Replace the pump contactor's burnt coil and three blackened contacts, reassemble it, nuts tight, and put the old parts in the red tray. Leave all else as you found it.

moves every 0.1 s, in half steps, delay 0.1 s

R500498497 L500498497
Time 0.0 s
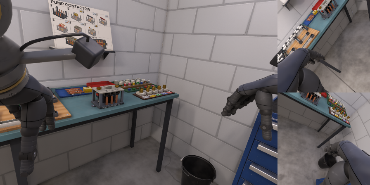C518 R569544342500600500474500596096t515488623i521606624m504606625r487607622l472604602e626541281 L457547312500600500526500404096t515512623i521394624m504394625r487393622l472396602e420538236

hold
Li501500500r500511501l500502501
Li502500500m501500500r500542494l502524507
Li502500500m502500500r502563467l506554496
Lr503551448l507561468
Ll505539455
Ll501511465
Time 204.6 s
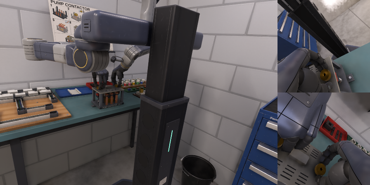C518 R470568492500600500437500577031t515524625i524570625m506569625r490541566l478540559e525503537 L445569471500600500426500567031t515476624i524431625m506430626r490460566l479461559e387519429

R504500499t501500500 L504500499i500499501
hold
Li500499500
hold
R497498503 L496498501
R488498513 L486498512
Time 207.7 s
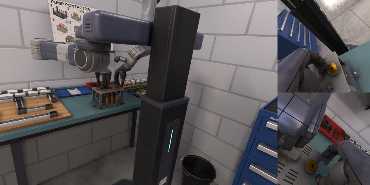C518 R472569497500600500436500577030t515524624i524569625m506569625r490541566l478540559e535503538 L447568477500600500426500567031t514476624i524429625m506430625r490460566l479461559e390519435

R453498464 L453502458e479500455
R469498461 L473502457i500508499e483500462
R508500454t507508500 L510502454i500503500m501508499e491502474
R538500467t502504500 L539500472i500501500m500505499e499502498
R544498502t500501500 L543498507i500499500m500501500e511500528
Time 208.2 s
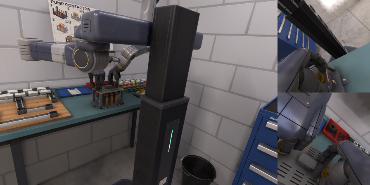C518 R467569487500600500436500577030t516524625i524570625m506569625r490541566l478540559e516503535 L443569466500600500426500567030t515476624i524431625m506430625r490460566l479461559e385519425

R545500527 L542498533e518500545
R553502534m499493499 L544498539e521502548
R534502536m499491498 L528498539e518502540
R497502545i498492499 L490498540t494493499e514500525
R468498530i499494499m500499500 L461500526t498497499e501500502
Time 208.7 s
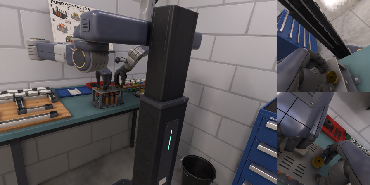C518 R475569494500600500436500577031t515524624i524572626m506569625r490541566l478539559e534503538 L450569475500600500426500567032t515477625i524430625m506431625r490460566l479461559e390519435

R461498494i500499500m500501501 L458502489t500499500e488502476
R457500469 L460502463t501500500e479502460
R453500464i500501500m500501500 L455502457i501507499e478500453
R470498460t507504500 L473500457i500508499e484500461
R508500454t507508500 L510502454i500503500m501508498e489500472
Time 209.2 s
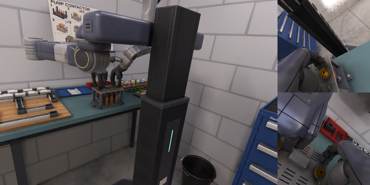C518 R465569491500600500436500577035t512519625i524569625m506569625r490541566l478540559e520503536 L441569471500600500426500567034t515476624i524430625m506424627r490460566l479461559e386519426

R536500469t502504500 L539500472i500500501
R544498502t500501500 L543498507i500499500m500501500
R531498526 L526498530m500499500
R512502532t499499500m499493498 L504498529
R499500520m499492498 L494498518t495499500
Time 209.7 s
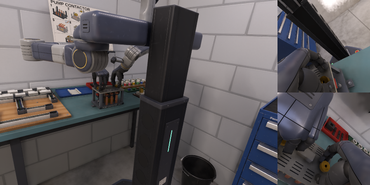C518 R470569490499600500436499577032t516525625i524570625m507574626r490541566l478540559e524504537 L446569470499600500426500567032t519478625i524431625m507430625r490460566l479461559e387520429

R497498508
Rm500499500 L497500500
Rm500501500 Lt501500500
Lt501500500
R495500504 L494500502
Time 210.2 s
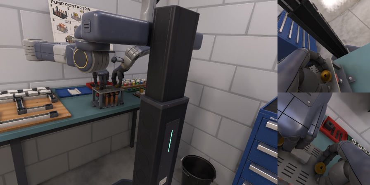C518 R470569492500600500436500577030t515524625i524570625m506568625r490541566l478540559e526504537 L446569472500600500426500567031t514476625i524431625m507430625r490460566l479461559e387520430

R488500513500502500500 L485500510e500494500
R477500510 L476498505e498494494
R464500492 L465500488500500500500e489498475
R474500470500500500500t501508499 L477502467m500507499e485500465
R508500454t502510498 L510502454m500510498e489500472
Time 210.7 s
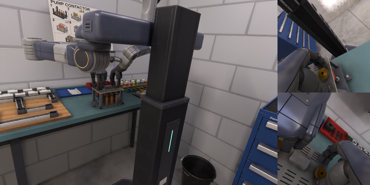C518 R465569492500600500437500577036t514519625i524570625m506569625r490541566l478540559e520504536 L441569471500600500426500567035t515476625i524430625m507423626r490460566l479461559e386519426

R535500464t501504499 L538500470m499507499
R544498499t501500500 L545498506m500501500
R546500526t500498501m500499500e566494515 L542498533m500498501
R553502534m499493499 L543498540
R534502536m499491498 L527498540t493497499
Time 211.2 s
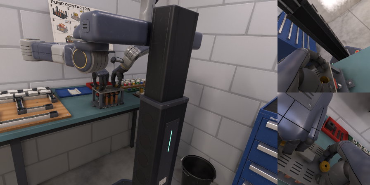C518 R471569489499600500436499577034t515525624i524572626m507577626r490541566l478540559e523504537 L447569469500600500426500567033t521479625i524430625m506432625r490460566l479461559e387520429

R497500545i498492499 L489498542t493493499e511496525
R468498530m499500500 L463498524t498497499e500492503
R459500493i500499500m500502501 L460500487t500499500e488498476
R457500469 L460502463t501500500i500502500e479500460
R453500464 L453502458i500507499
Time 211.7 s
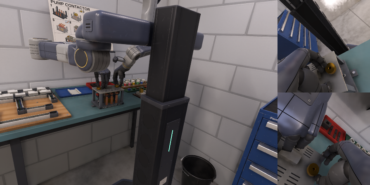C518 R471569496500600500437500577030t513523625i523569625m506569625r490541566l478540559e531504538 L446569476501600499426501567034t514476624i523424626m506430626r490460566l479461559e389519433

R469498461t507505500 L472502458i500508499m500503499
R506498452t507509499e446498486 L510502454i500503500m501509498
R536500466t502504499 L539500472i500500501m500506498
R545500503t500500499 L543498507i500499500m500501499
R546500529t499499500 L542498533i500499500m500499500e517500544
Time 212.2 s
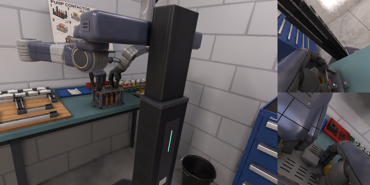C518 R468569486500600500436500577031t516525624i524569625m507574626r490541566l478540559e518504536 L445569466500600500426500567030t514476624i524431626m506432625r490460566l479461559e386520427

R552502532m499493498 L544500539e521496548
R534502536i499499500m499491498 L527498540e518498540
R498500547i497493499 L489498542t494493499e512500524
R469498532i498494499m500499500 L463498524t499497500
R459500496i500498500m500501500 L460500487t500499500
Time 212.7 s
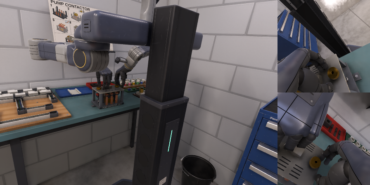C518 R474569496500600500437500577030t515524624i524571626m506569625r490541566l478540559e534504538 L449569476500600500426500567031t514477624i524430625m506430625r490460566l479461559e390519435

R471500470i501500500 L473502465t501500500
R494498466e459496493 L492502467i500507499
R505498475t506502500 L506500479i500508499
Rt504503500 L506498489
Rt501501500 L505498496i500501500
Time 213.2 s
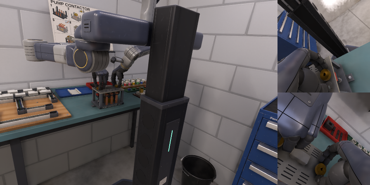C518 R469569492500600500437500577031t515523624i524569625m506569625r490541566l478540559e525504537 L445569472500600500426500567030t515476624i524431625m506430625r490460566l479461559e387520430

Li500499500
Li500498500
hold
hold
Le500508500
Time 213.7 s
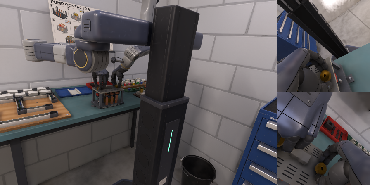C518 R470569492500600500437500577030t516524624i524569625m506569625r490541566l478540559e525504537 L445569472500600500426500567031t515476624i524430625m506430625r490460566l479461559e387520430

Le503528503
L502500499500498500500e503542500
R502498499500474500500 L502500499500472500500e493518480
R502500499500436500500 L502500499500436500500
R503500497500416500500e644512505 L503498497500418500500
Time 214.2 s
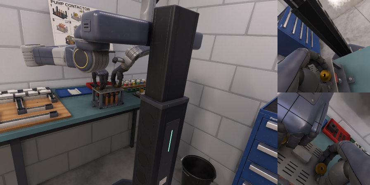C518 R470569492501600500426501567030t516524624i524569625m506569625r490541566l478540559e528504538 L445569472500600500417500555031t515476624i524430625m506430625r490460566l479461559e387525428

R505498496500412500500 L503498497500414500500
R503498497498416501500e616502479 L500498497500418500500
R499498498498424501500 L499500498500426500500
R498498501498428501500 L499500498500430500500
R498498501498430501500 L502500499502430499500
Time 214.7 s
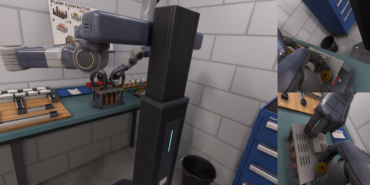C518 R470569492502600500400502491030t516524624i524570625m506569625r490541566l478540559e562506535 L445569471500600499403500476030t515476624i524430625m507431625r490460566l479461559e381527403

R500498500500432503500e513556502 L502500499500432500500
R502498499500428503500e497588508 L502500499500430500500
R503500500498422501500 L501500502500424500500m499498500
R502500499500428500500 L503500500500430500500m499498501e501448470
R502500493500456500500 L504500499500458500500
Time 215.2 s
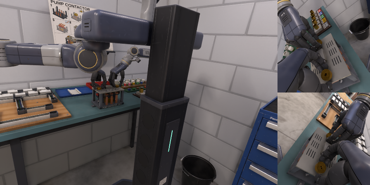C518 R470569492500600499427500431029t516524624i524570625m506567624r490541566l478540559e560522536 L445569472500600500438500421031t515476624i524430625m506430625r490460566l479461559e381518391

R502500493m501504501
L503500497m501501499
R502502496t499501500i500498500m500502501 Lt500499500i500501500m501503499
Rt499505500i500495500m500497501 Lt500496500i500505500m500506500
hold
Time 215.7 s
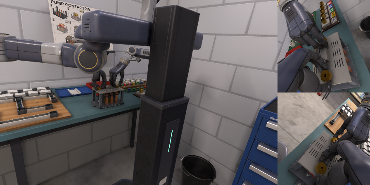C518 R470569492500600499432499427026t515526624i524568625m506566625r490541566l478540559e558524537 L446570472500600500443500418028t515475624i524432625m506432625r490460566l479461559e381516391

Rt500505500i500495500m500496500 Lt500496500i500505500m500505500
Rt500499500i500495500m500501500 Lt500501500i500505500m500506500
Ri500495500m500501500 Lt500498500i500501500m500502499
Rt501509498i499497499m500496499 Lt501487496i499505498m500506497r500500498l500500499
Rt502520495i498493497m500491497r500500497l501500498 Lt502476492i498510496m500510495r500500497l501500497
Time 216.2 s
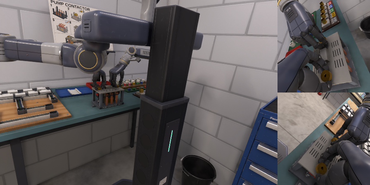C518 R470569491500600499432500427022t515526624i524563626m506565625r490541566l478540559e558524537 L446570472500600500443500418022t515473624i524436625m506436625r490460566l478461559e381516391

Rt502518495i498493497 Lt502480494i498509497m500509496
R502500499500524500500t502520494i498491497m499491496r500500497l501500497 L502498499500520500500t502481494i498510497m499510496r500500497l501499497e498522507
R502500499502558499500t502520494m499490496r500500497e532444491 L502498499500548500500t501480494r500500497
R502500499503578500500t504523493i498489497m499489496l500500498 L502498499500564500500l500500498
R500500500501578502500t505525491i498488496m500487495r500500497l500500498 L502498499500566500500t499478493i499512497m500510496r500500497l500500498
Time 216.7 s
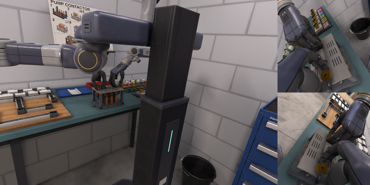C518 R470569491501600500411501455020t512529624i524563625m506564625r490541561l479540556e563514535 L446570472500600500422500437020t517471624i523435625m505437625r490460561l479460555e381523394

R501500502500574500500t507528490i498487496m499485494r500500497l500500498e500464497 L502500499500562500500t499476491i499513496m500512495l500500498
R501500502500572500500l500501498e478488506 L503500497500560500500t499474490i498515495r500499497l500499498
R501500502500574500500m499485493r500501497l500501498 L503500497500562500500l500499498
R501500502500578500500t506527490l500501498 L503498497500564500500r500499498
R501500502502580499500 L503498497501566502500m501512495l500499499e508502564
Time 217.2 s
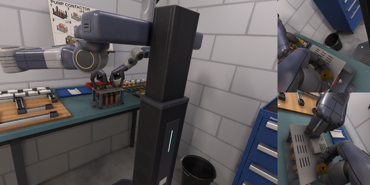C518 R470569491500600499402501522018t514529624i524562625m506565625r491541557l479541552e555508537 L446570472501600500400501491019t517470624i523436625m505437625r490459557l478459552e382529407

R503500503502588499500m500484493r499501499l500501499 L502500499501572502500
R503500503502596499500e344492500 L502500499500578500500t499474490i499514495r499499499l500499499e519494576
R503500500500602500500 L502498499498584501500
R503500500502608499500e345470462 L502498496500588503500e527478586
R504498499502580499500t512527490r500501499e399456463 L502500496501592502500t496474490r500499499e527444580
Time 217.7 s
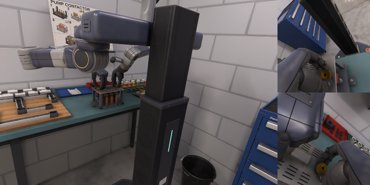C518 R469570491500600499456501590017t507530623i525561625m507564625r490542556l478542551e516505535 L446570472500600500421501561019t518470624i524436625m506438625r490458556l478458551e387527428

R506498500504536499500 L502498496500592500500e533412572
Rt517526490 L500498497498566501500e529432552
Lt493474490
R506498500t517527490m498483492 L497498497501506502500
Lt490474490m500509496
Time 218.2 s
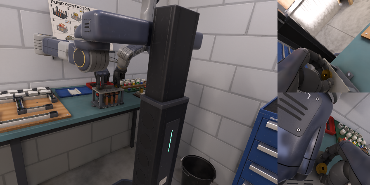C518 R469569491500600501470499595017t508530623i525561625m507565625r490543556l478542551e510502533 L446570472501600499456501590018t521470624i524436625m506439625r490457556l478458551e392514439

Rt516525491i497489495m498485493 Lt495477492i498513496m500508496
Rt508511497i498495498m499493497 Lt495489497i499506499m500504499
Rt499500500i500501500m501500500 Lt500501500i500499500m501500500
Rt499498500i500501500m501502500 Lt500502500i500499500m501498500
Rt500497500i500502500m501503500 Lt499503500i500497500m501497500
Rt500497500i500503500m500504500 Lt499504500i500497500m500496500
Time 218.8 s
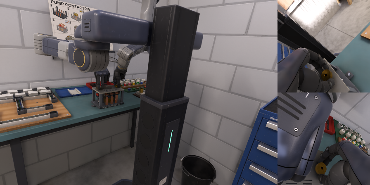C518 R470569492500600501470499595023t508527624i526564625m507566625r490543556l478542551e510502533 L446569472501600499457501590023t522473624i524433626m506436625r490457556l478458551e392514439

Rt503493500i500509500m500507500r500499502l500499501 Lt497507500i500494500m500492500r500501502l500501501
Rt504494501i499508500m500505500r500498506l500500503 Lt495505500i500496500m500491500r500502506l501503503
Rt505496501i498505500m499503500r500500505l500499504 Lt495503500m500494500r500501504l500502504
Rt504499500r500499503 Lt496501500i500499500m500499500r500502504l501502506
Rt503500500r500500502l501497504 Lt498500500r500501505
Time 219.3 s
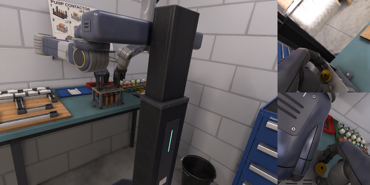C518 R470569492500600500470500596036t512521624i524573625m507573625r490542561l478541555e510502533 L446569472500600500457500590036t517479624i524428626m506427625r490459560l478460554e392514439

R500484497r500500502l501498503e510476499 L502484499l501500504e501478502
R502464499t501498500i500502500m500502500r500500502l501499503e520448493 L500464497t499501500i500498500m501498500r500499503l500500502e504452499
R509444508500494500500t501490500i500510500m500510500r500500502e550444499 L491444492500496500500t499510500i500490500m501490500r500500502l500500502e500448484
R517430520500486500500t500489500i500511500m500511500r500500502e578484520 L475430487500488500500t499512500i500488500m500488500r500500501l500500501e490456467
R528438542500478500500t500491500i500509500r500500502l500500501e614530536 L453438480500476500500m500491500e476466444
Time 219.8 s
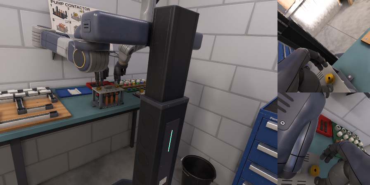C518 R471558494500600500466500594052t515514624i524581626m506581625r490541564l479539559e520493533 L443558471500600500453500588052t515486624i524419626m506420625r490460566l478461560e392504435

R540460561500468500500e649566540 L434458473500468500500e469480424
R546472571500464500500r500499501e677576521 L424472470500464500500e469488416
R546474571500462500500r500499501e687564489 L423474469498462501500e476488417
R541476560500466500500e659546470 L434476470498466501500e484500432
R535480546501474502500e613542466 L448480474500474500500e486518451
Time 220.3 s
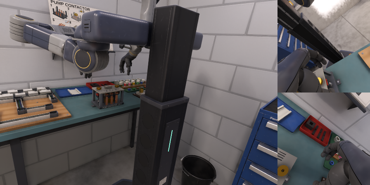C518 R483549511500600499438501579060t515509624i524584626m506584625r490540566l479539559e564509535 L424549463500600500427500569060t515491624i524416626m506416625r490460566l478461560e384500413

R521488530501484502500e563532478 L467488483500486500500e492520472
hold
L497500500
hold
R503498497
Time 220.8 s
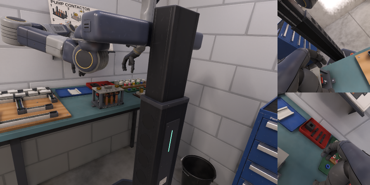C518 R485548516500600500433500574060t515509624i524584626m506584625r490540566l479539559e572514531 L419548462500600500423500564060t515491624i524416626m506416625r490460566l478461560e383503409

hold
L503500497500498500500
L503500497
hold
hold
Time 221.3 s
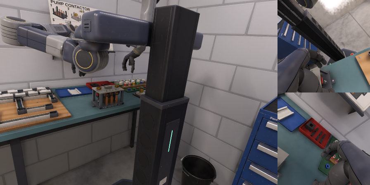C518 R485548515500600500433500574060t515509624i524584626m506584625r490540566l479539559e572513531 L420548462500600500423501563060t515491624i524416626m506416625r490460566l478461560e383503409

hold
hold
hold
hold
hold
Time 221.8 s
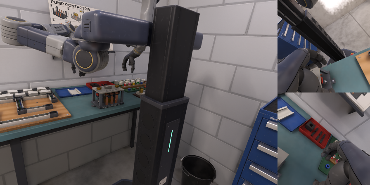C518 R485548515500600500433500574060t515509624i524584626m506584625r490540566l479539559e572513531 L420548462500600500423501563060t515491624i524416626m506416625r490460566l478461560e383503409

hold
hold
hold
hold
hold
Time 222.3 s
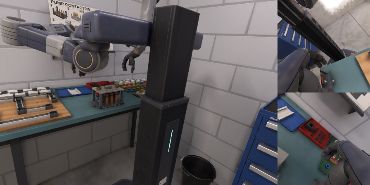C518 R485548515500600500433500574060t515509624i524584626m506584625r490540566l479539559e572513531 L420548462500600500423501563060t515491624i524416626m506416625r490460566l478461560e383503409

done
